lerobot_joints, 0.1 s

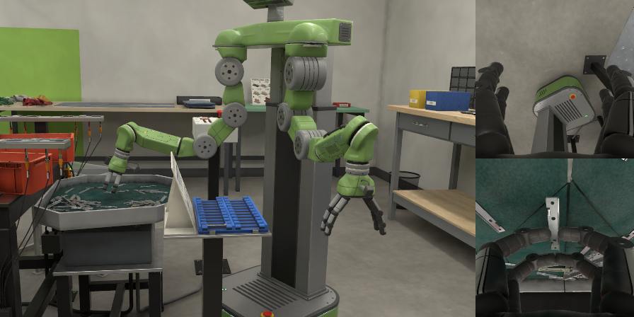R joints 38 -8 38 75 151 102 50, 465 -486 29, 29 -17 -94, 50 87 -1, 6, tips 18 -11 131, 18 12 130, -18 6 130, -18 -6 130. L joints 64 -26 79 58 57 -144 138, 245 539 114, 0 0 -100, 83 -56 0, 126, tips 18 74 147, 18 -74 147, -18 -74 147, -18 74 147. Torso joints 538. Base. Camera 1234 1228 514, -63 -75 -18, -77 64 2
{"right_j1.pos": 38.2, "right_j2.pos": -8.2, "right_j3.pos": 38.0, "right_j4.pos": 75.0, "right_j5.pos": 150.7, "right_j6.pos": 102.5, "right_j7.pos": 50.0, "right_grip.pos": 5, "right_thumb_x.pos": 18.4, "right_thumb_y.pos": -11.0, "right_thumb_z.pos": 130.6, "right_index_x.pos": 18.4, "right_index_y.pos": 11.5, "right_index_z.pos": 130.1, "right_middle_x.pos": -18.4, "right_middle_y.pos": 6.2, "right_middle_z.pos": 129.7, "right_ring_x.pos": -18.4, "right_ring_y.pos": -6.3, "right_ring_z.pos": 129.7, "left_j1.pos": 64.4, "left_j2.pos": -26.2, "left_j3.pos": 78.6, "left_j4.pos": 58.4, "left_j5.pos": 56.7, "left_j6.pos": -143.5, "left_j7.pos": 138.3, "left_grip.pos": 100, "left_thumb_x.pos": 18.4, "left_thumb_y.pos": 74.0, "left_thumb_z.pos": 146.6, "left_index_x.pos": 18.4, "left_index_y.pos": -74.1, "left_index_z.pos": 146.5, "left_middle_x.pos": -18.4, "left_middle_y.pos": -74.1, "left_middle_z.pos": 146.5, "left_ring_x.pos": -18.4, "left_ring_y.pos": 74.1, "left_ring_z.pos": 146.5, "t1.pos": 537.6, "forward.pos": 0.0, "left.pos": 0.0, "turn_left.pos": 0.0}

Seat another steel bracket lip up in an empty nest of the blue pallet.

{"right_j1.pos": 37.2, "right_j2.pos": -9.3, "right_j3.pos": 39.1, "right_j4.pos": 76.2, "right_j5.pos": 149.5, "right_j6.pos": 104.2, "right_j7.pos": 50.3, "right_grip.pos": 0, "right_thumb_x.pos": 18.4, "right_thumb_y.pos": -8.0, "right_thumb_z.pos": 128.6, "right_index_x.pos": 18.4, "right_index_y.pos": 7.5, "right_index_z.pos": 128.1, "right_middle_x.pos": -18.4, "right_middle_y.pos": 3.4, "right_middle_z.pos": 128.0, "right_ring_x.pos": -18.4, "right_ring_y.pos": -4.0, "right_ring_z.pos": 128.7, "left_j1.pos": 64.4, "left_j2.pos": -26.2, "left_j3.pos": 78.5, "left_j4.pos": 58.4, "left_j5.pos": 56.7, "left_j6.pos": -143.5, "left_j7.pos": 138.2, "left_grip.pos": 100, "left_thumb_x.pos": 18.4, "left_thumb_y.pos": 74.0, "left_thumb_z.pos": 146.6, "left_index_x.pos": 18.4, "left_index_y.pos": -74.1, "left_index_z.pos": 146.5, "left_middle_x.pos": -18.4, "left_middle_y.pos": -74.1, "left_middle_z.pos": 146.5, "left_ring_x.pos": -18.4, "left_ring_y.pos": 74.1, "left_ring_z.pos": 146.5, "t1.pos": 537.7, "forward.pos": 0.0, "left.pos": 0.0, "turn_left.pos": 0.0}
